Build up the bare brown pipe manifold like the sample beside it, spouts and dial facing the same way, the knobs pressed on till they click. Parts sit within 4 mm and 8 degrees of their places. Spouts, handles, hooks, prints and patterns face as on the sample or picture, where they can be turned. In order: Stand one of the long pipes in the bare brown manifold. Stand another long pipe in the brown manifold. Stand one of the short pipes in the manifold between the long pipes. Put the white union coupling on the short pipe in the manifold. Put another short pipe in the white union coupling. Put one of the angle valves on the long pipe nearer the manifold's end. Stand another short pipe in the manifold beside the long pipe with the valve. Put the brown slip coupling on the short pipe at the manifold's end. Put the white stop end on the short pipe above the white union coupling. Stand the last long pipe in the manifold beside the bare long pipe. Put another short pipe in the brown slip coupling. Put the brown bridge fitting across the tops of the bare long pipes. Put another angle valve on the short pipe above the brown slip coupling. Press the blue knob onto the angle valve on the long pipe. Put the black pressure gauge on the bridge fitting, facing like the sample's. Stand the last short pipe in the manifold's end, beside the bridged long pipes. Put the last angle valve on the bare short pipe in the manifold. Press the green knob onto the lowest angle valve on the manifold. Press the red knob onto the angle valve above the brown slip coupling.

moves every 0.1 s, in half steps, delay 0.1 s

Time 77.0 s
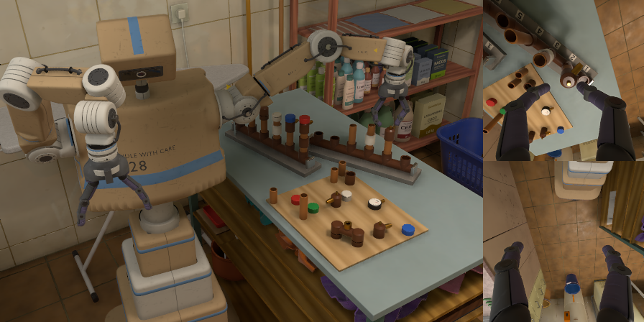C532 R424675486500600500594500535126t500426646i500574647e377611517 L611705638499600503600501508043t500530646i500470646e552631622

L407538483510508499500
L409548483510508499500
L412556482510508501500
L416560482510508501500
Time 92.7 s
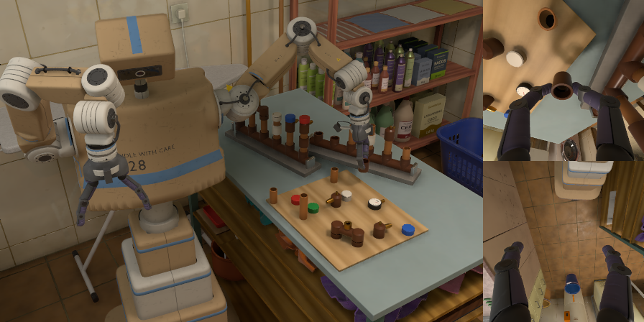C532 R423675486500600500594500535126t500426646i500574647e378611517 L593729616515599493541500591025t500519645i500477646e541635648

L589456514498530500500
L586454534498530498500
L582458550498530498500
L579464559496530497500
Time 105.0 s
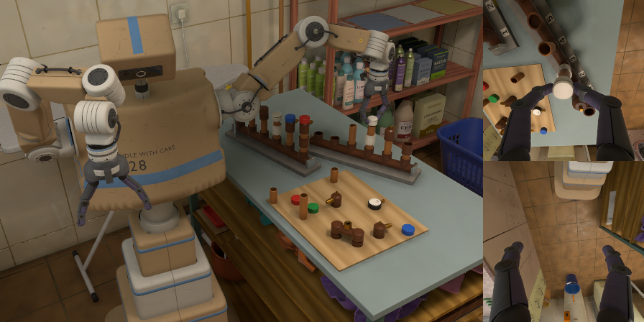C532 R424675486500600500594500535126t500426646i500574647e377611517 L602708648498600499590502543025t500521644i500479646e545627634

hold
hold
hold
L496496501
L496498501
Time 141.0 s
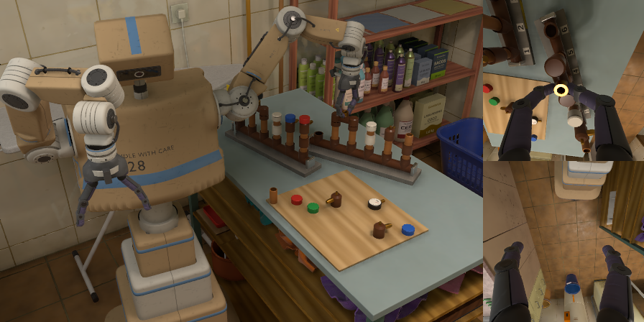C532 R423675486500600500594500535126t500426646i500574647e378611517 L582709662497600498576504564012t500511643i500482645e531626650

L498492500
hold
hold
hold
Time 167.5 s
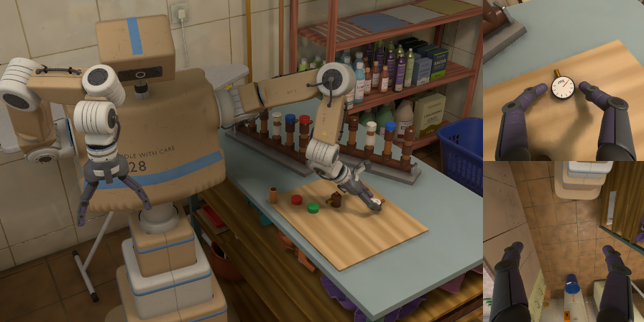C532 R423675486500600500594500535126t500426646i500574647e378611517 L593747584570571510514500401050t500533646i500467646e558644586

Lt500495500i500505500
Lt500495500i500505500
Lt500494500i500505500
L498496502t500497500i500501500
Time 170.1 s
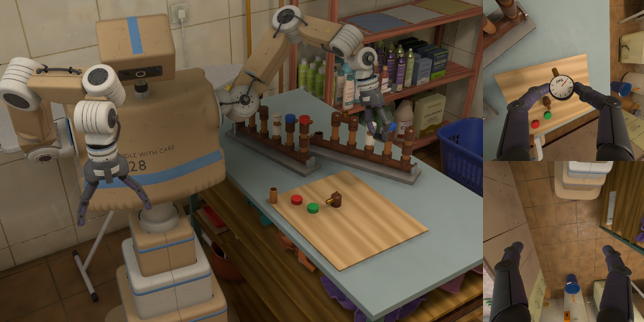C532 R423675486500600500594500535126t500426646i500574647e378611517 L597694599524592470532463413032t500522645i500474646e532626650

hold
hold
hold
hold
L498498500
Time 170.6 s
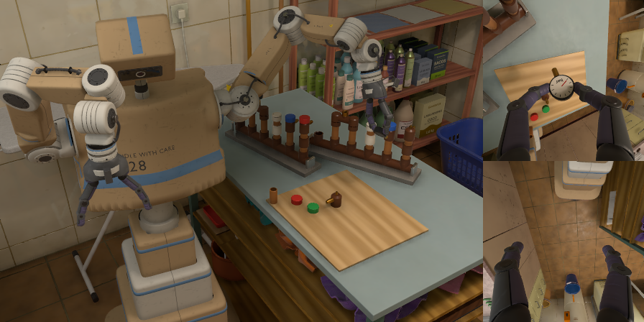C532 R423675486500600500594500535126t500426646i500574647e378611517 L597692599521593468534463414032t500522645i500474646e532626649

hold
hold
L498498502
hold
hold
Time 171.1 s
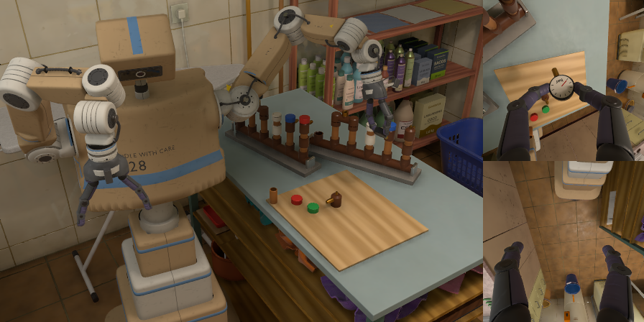C532 R423675486500600500594500535126t500426646i500574647e378611517 L597692599521593468534463414032t500522645i500474646e532626649

B497500503
B486499514
L495496503498500500500 B471498528
B460497540
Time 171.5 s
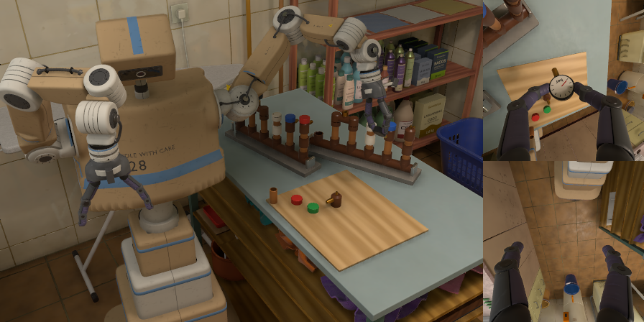C532 R425676487500600501593500536126t500426646i500574647e378611518 L596692604521593469536463414032t500522645i500474646e530627653

B456496544
B460496540
L499496494 B473498527
hold
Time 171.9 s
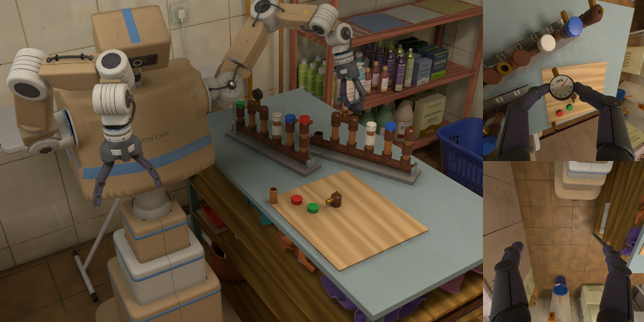C532 R428674507500600499588500548126t500426646i500574647e378611529 L584692643525592470546462420032t500522645i500474646e513627682

hold
hold
Lt500459475i500559455
hold
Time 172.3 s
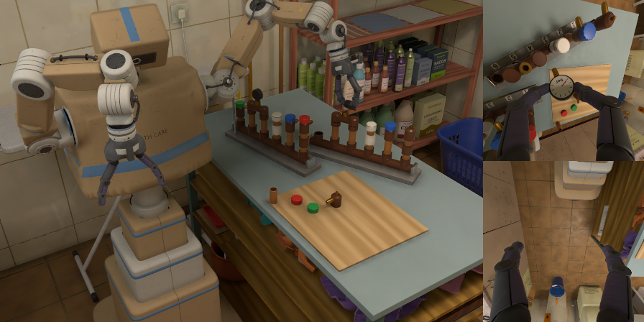C532 R430676507499600500587500549126t500426646i500574647e379611531 L583692647526592472548462421032t500522645i500474646e511627686

hold
hold
hold
hold
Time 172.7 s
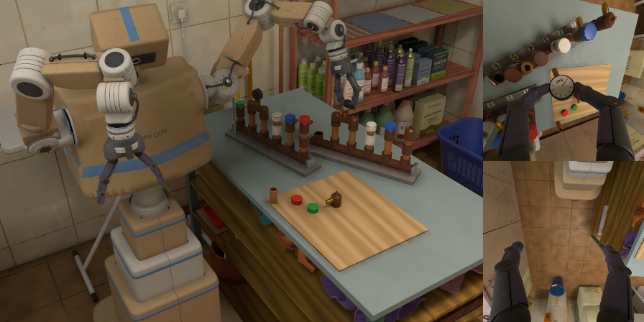C532 R429675508500600500587500549126t500426646i500574647e379611531 L582692648526592471548462421032t500522645i500474646e510627686

hold
L496494512491498509500
L499494520481496520500
L502494531472496528500
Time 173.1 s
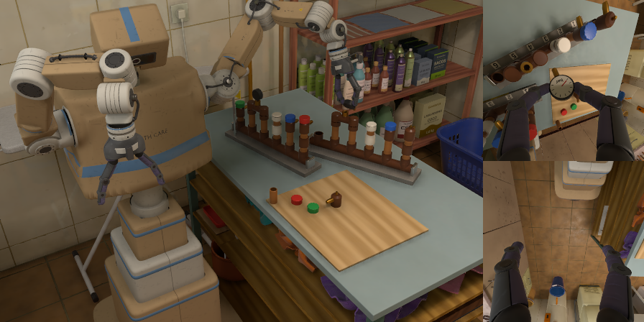C532 R429675508500600500587500549126t500426646i500574647e379611531 L582692648523592469550461422032t500522645i500474646e511627686

L501494536467496536500
L500494540464494541500
L502494541462494543500
L505498539462494541500
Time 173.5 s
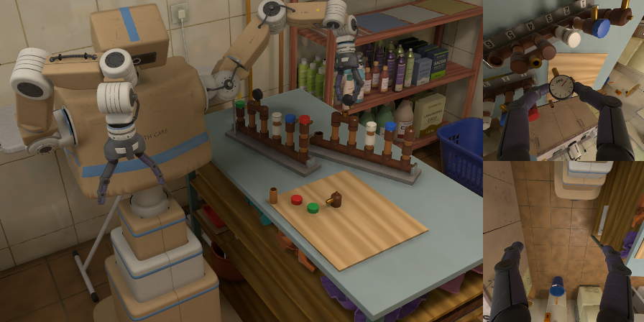C532 R429675508500600500587500549126t500426646i500574647e379611531 L582691655501585448563459434032t500522645i500474646e521629679

L501506538468496538500
L494520529480498530500e542584502
L492528515490500517500e518558513
L494518503495500507500e509532507
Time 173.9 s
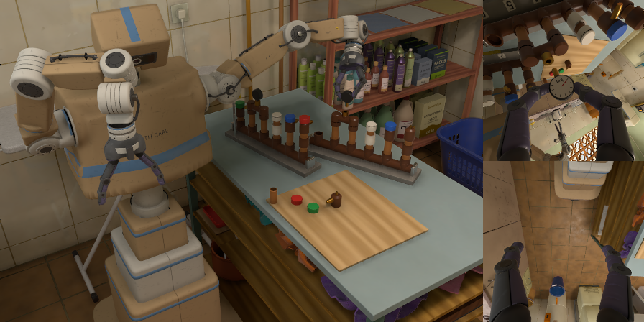C532 R429675508500600500587500549126t500426646i500574647e379611531 L583693663482569430576464445032t500522645i500474646e536644673

hold
hold
hold
Lt500458474i500558457
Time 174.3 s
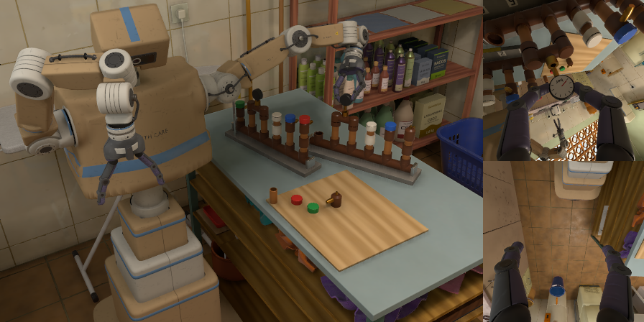C532 R429675508500600500587500549126t500426646i500574647e379611531 L583695663479567428577466446032t500522645i500474646e537647674

L496500501501500496500
L498504502
L498506500
L496508499500500498500
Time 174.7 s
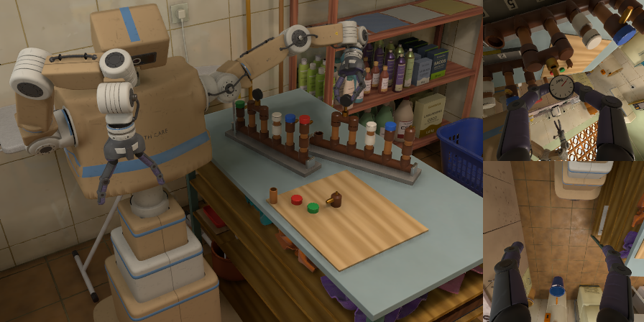C532 R429675508500600500587500549126t500426646i500574647e379611531 L583696663481567428576464446032t500522645i500474646e536647674

L496506499
L496506499
L496512499
L498512502
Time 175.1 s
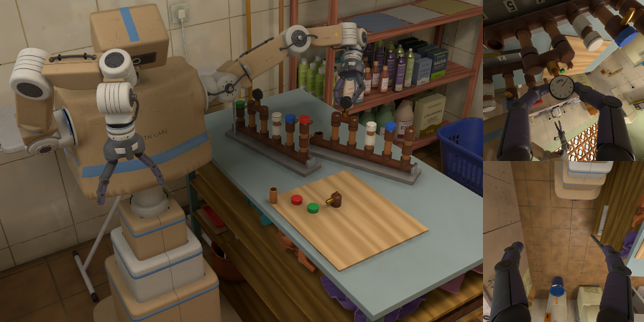C532 R429675508500600500587500549126t500426646i500574647e379611531 L583698663481567428576464446032t500522645i500474646e536648675

L498510502
hold
hold
hold
L498512500
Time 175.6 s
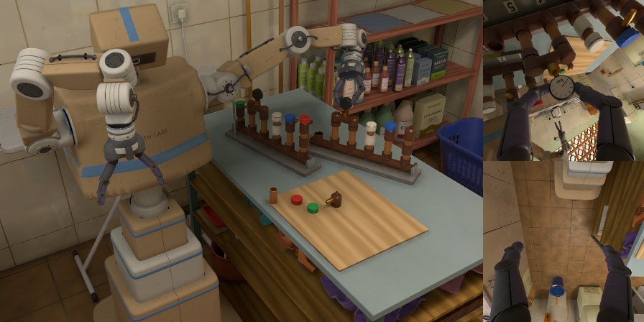C532 R429675508500600500587500549126t500426646i500574647e379611531 L583699663481567428576463446032t500522645i500474646e537649675

L498516500
L498518500
hold
hold
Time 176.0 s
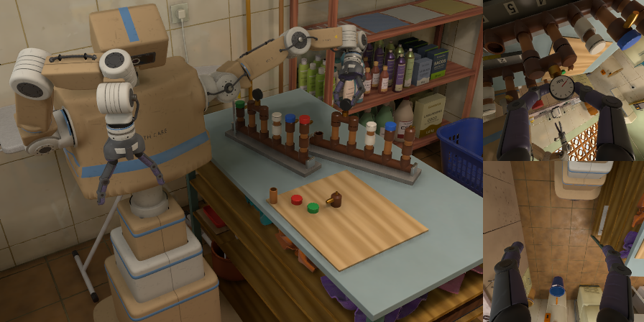C532 R429675508500600500587500549126t500426646i500574647e379611531 L583700663481567428576463446032t500522645i500474646e537649675

hold
hold
L496496499
L496494499
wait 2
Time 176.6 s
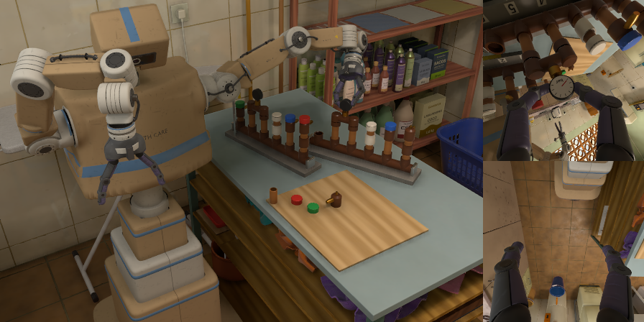C532 R429675508500600500587500549126t500426646i500574647e379611531 L583700663481567428576464446032t500522645i500474646e537649675

Lt500467482i500549472
Lt500488496i500519495
Lt500501500i500499500
Lt500503500i500498500
Lt500504500i500496500
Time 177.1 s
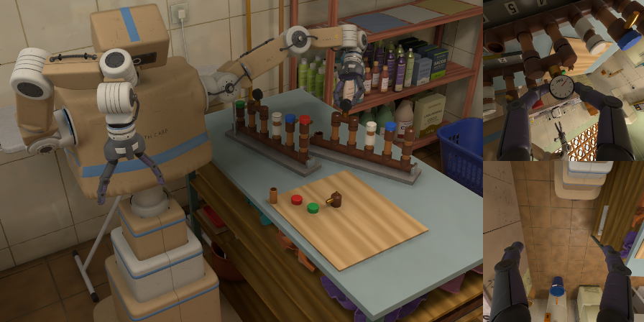C532 R429675508500600500587500549126t500426646i500574647e379611531 L583700663481567428576464446034t500523645i500472646e536648675

Lt500513500i500490500
Lt500512501i500489500
Li500494500
Li500499500
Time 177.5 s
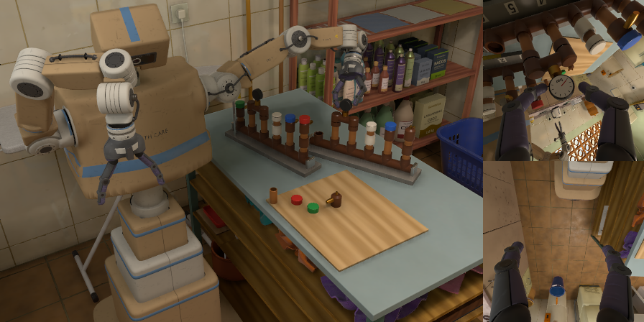C532 R429675508500600500587500549126t500426646i500574647e379611531 L583700663481567428576464446055t500535646i500464646e536648675

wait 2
Li500501500
L496494501
L494480513
L492466525e499506504
L492464529e497508510
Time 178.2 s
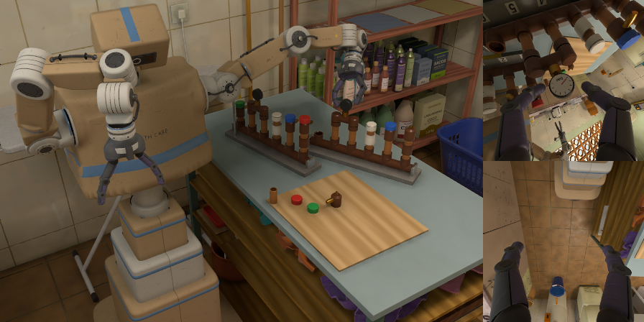C532 R429675508500600500587500549126t500426646i500574647e379611531 L583699664481567428576464446058t500538646i500463646e536648675

L494466527e496514512
L494480515e503512506
Le504506501
L496496499
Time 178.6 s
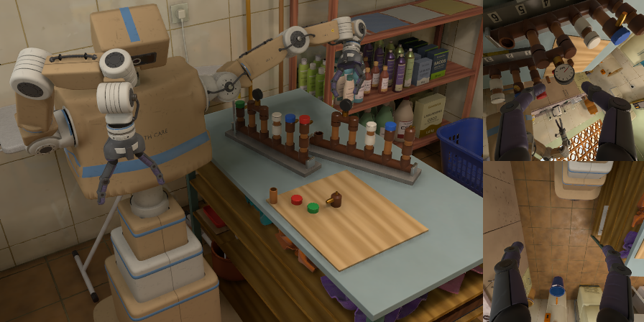C532 R429675508500600500587500549126t500426646i500574647e379611531 L582693669481567428576464446058t500538646i500463646e535649677

hold
hold
hold
hold
L494498499
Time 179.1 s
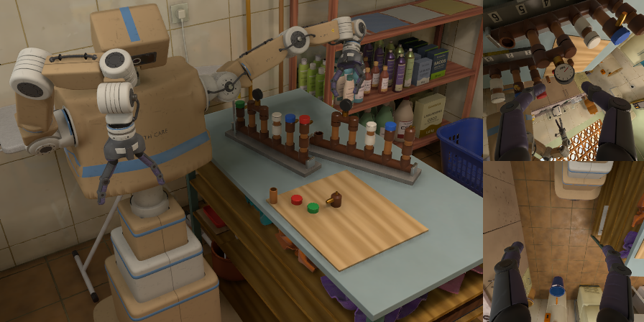C532 R429675508500600500587500549126t500426646i500574647e379611531 L582692669481567428576464446058t500538646i500463646e535649677

L492498499
hold
hold
hold
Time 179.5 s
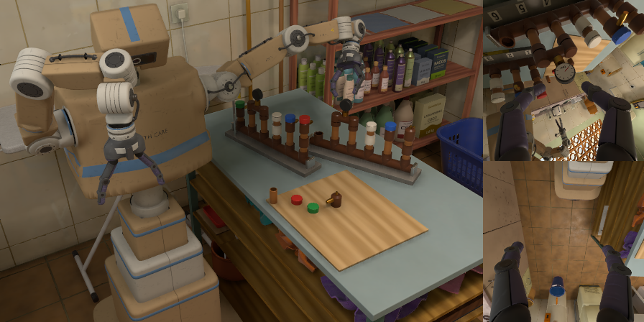C532 R429675508500600500587500549126t500426646i500574647e379611531 L582693669481567428576464446058t500538646i500463646e535648677

L493478493502500500500t500495500i500505500e492484503
L488462482506498501500e479454503
L475472460514494504500t500495500i500505500
L464492437522490505500t500495500i500505500
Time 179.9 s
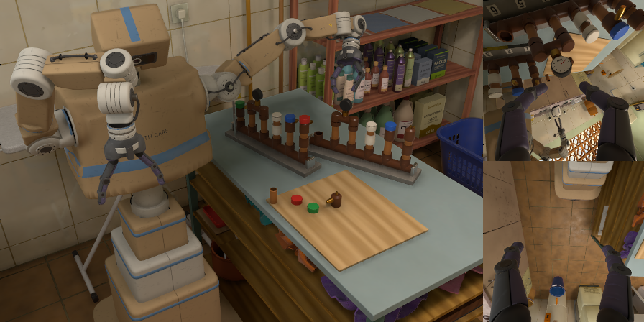C532 R429675508500600500587500549126t500426646i500574647e379611531 L581688666481570431577467446050t500533646i500466646e532643678

L456510423525486506500t500498500i500502500
L453524417527486506500t500486496i500520495
L449530414529484506500t500497499i500504499
L451530417530484504500t500502501i500498501
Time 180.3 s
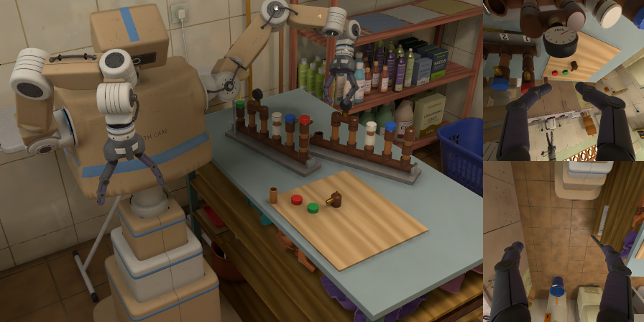C532 R429675508500600500587500549126t500426646i500574647e379611531 L572693649484581444584481449030t500524644i500478645e520626678

L447530418530484502500t500506502
L444530422530484502500i500496501
L440530423530482502500
L438530425528482502500
